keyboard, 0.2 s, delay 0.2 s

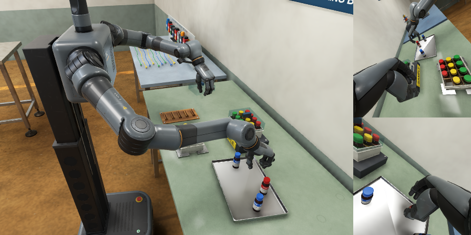R 310 677 679, 0 100 1, 97 0 23, 36, tips 17 20 124, 26 73 124, 6 73 125, -13 40 67. L 132 564 1082, 0 100 -1, -66 1 75, 21, tips 17 -29 123, 25 -66 124, 6 -65 125, -13 -40 66. Base. Camera 797, 0 56 83, 100 1 0

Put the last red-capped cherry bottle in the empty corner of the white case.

R> d8 f5 s9 e1 x1
